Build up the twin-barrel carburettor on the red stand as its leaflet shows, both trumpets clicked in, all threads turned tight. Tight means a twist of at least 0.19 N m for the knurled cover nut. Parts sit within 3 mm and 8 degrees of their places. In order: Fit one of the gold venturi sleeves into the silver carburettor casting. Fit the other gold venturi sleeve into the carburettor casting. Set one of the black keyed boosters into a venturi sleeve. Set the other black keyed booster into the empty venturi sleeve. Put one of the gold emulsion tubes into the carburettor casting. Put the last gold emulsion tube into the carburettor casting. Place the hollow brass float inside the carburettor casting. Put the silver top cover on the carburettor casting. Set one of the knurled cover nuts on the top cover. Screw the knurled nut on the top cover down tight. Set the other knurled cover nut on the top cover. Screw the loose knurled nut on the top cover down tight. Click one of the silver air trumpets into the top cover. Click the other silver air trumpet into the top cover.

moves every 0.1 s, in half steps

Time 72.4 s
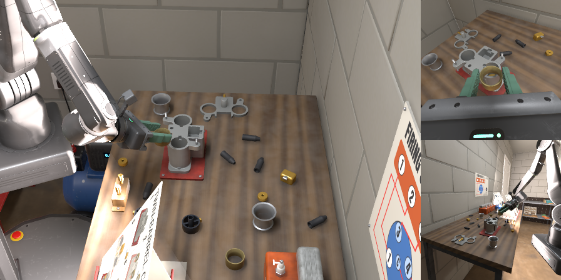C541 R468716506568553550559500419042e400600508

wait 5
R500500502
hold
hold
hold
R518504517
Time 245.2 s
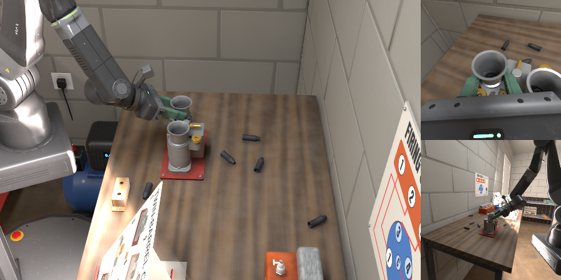C541 R478722536579554531537501407041e407600522

hold
R498500502498500498500
R498504502
R498508500
R498510500
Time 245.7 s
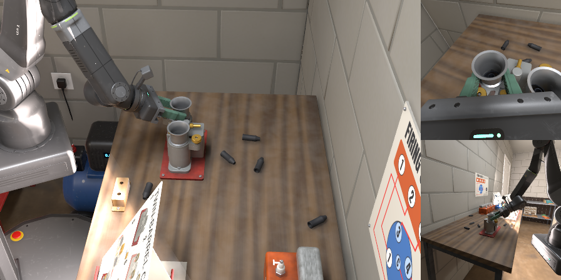C541 R478723535579553531537500407041e409600521

R500510502
R500508502
R498506502
hold
hold
R498504502
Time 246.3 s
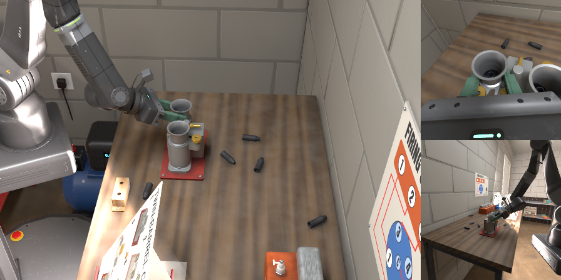C541 R478725536579553531536500407041e411602519

R500508502
R500510502
R500514502
R502518502
R502522502
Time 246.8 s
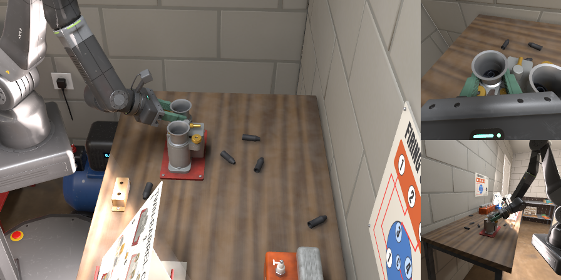C541 R478725536580551531537499407041e413603518

hold
hold
hold
R500514502
R498508502
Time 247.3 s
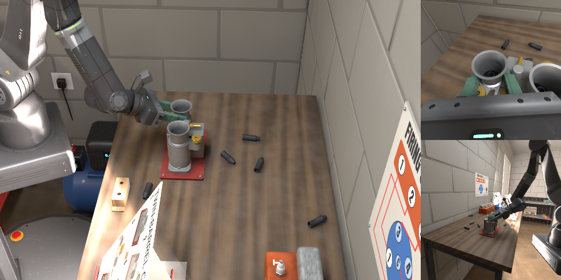C541 R478725536580551531536500407041e413603518

R498502502
R498496502
R496494501497500504500
hold
hold
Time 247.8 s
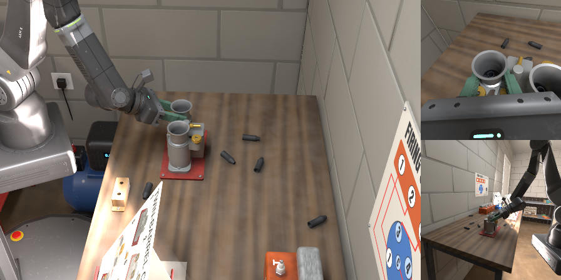C541 R478725536579553530536500407041e411602519

R498496502
R498498502500500500510
hold
hold
hold
hold
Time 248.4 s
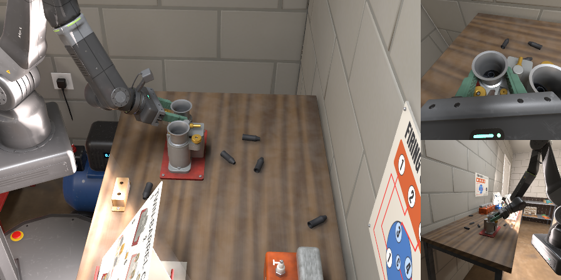C541 R478725536579553530536500407051e411602519

R498502502
hold
hold
hold
R484490496
R471482490
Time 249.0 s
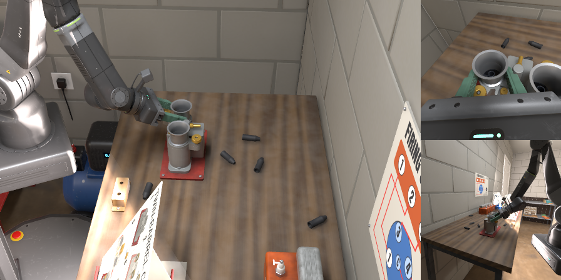C541 R477725535579553530536500407051e410601519

R465476489
R467472487500500500539
R469454490
R467436489
R456428486
